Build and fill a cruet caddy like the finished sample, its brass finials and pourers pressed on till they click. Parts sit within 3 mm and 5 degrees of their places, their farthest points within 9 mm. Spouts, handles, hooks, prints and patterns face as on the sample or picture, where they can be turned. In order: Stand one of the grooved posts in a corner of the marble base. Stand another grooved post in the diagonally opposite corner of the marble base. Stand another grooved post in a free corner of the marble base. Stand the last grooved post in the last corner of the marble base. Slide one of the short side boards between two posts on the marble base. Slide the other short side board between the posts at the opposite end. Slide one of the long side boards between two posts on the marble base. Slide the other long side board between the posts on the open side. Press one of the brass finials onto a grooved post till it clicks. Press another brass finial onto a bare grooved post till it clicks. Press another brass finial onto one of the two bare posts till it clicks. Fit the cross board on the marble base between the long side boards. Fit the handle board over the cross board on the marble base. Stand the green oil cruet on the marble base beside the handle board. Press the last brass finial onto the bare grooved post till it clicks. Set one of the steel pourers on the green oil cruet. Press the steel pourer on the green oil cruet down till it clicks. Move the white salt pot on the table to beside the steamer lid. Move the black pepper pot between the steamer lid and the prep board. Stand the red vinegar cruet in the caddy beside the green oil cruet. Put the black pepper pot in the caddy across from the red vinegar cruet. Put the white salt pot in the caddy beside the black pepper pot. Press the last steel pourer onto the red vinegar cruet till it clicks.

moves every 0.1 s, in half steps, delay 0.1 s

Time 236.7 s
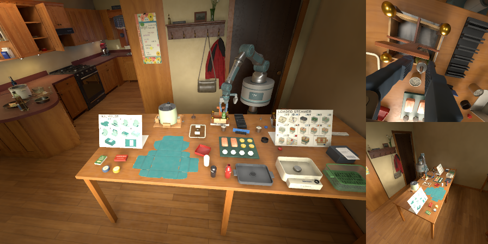C533 R593701597504600499598496480032e641567640

R498448502500500502500
R489450506501500504500
R481470508501500506500
R477490507501500506500
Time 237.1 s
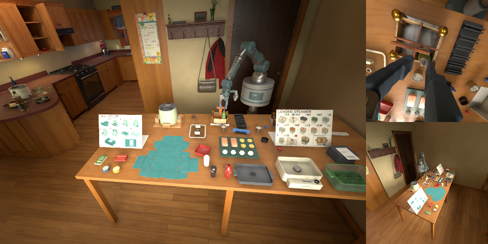C533 R591693598501600499598499480032e643562643

R486500503
hold
R502496502
hold
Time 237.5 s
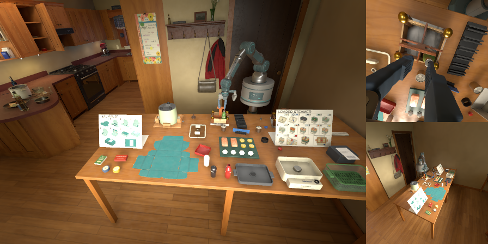C533 R589693598500600500598500480032e643563643

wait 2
R502500502
R502504502
R502508502
R502508500
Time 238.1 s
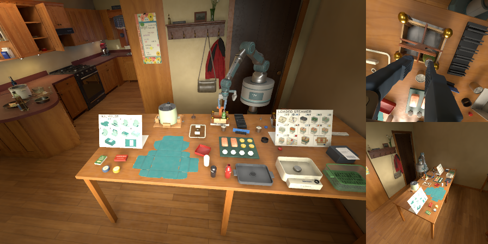C533 R589694598500600500598500480032e642563642

R504510501
R504514501
R504518501
R504522501502500500500
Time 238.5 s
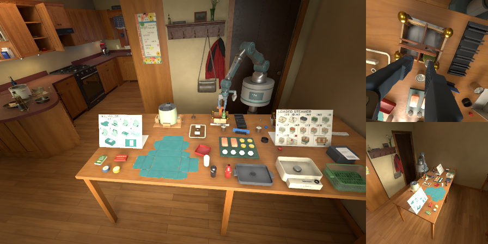C533 R589694598500600499598500480032e642564642

R505526503
R505528503
R505530503
R505530503
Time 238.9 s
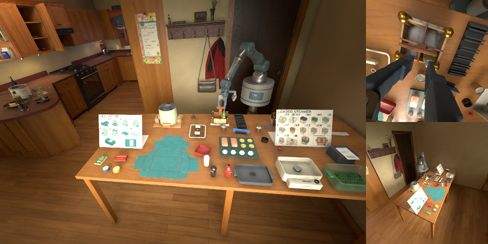C533 R588694598500600499598500480032e642565642

hold
hold
hold
R507510505
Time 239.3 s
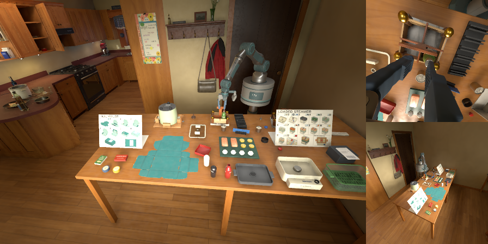C533 R588694598500600499598500480032e642565642

R509484504
R510448508
R518412519500500502504
R539406541
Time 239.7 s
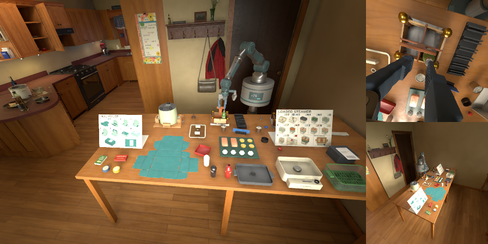C533 R589691598501600500598499480032e644562643

R557420562500500500509
R573436577
R581444586500500500506
R586448591
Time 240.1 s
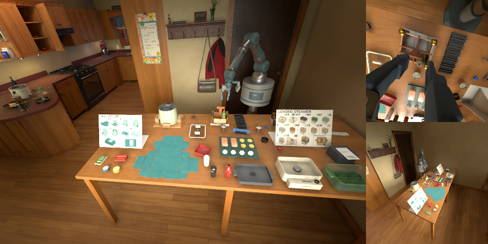C533 R601673612499600500598500480045e658540657

R586448591502500498504
R581450588
R576454583502500498503
R565462568
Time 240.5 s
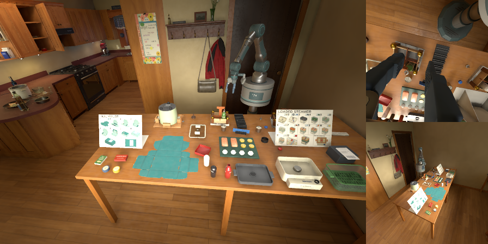C533 R616663628499600499598500480051e670530668

R549470551
R528482527
hold
hold
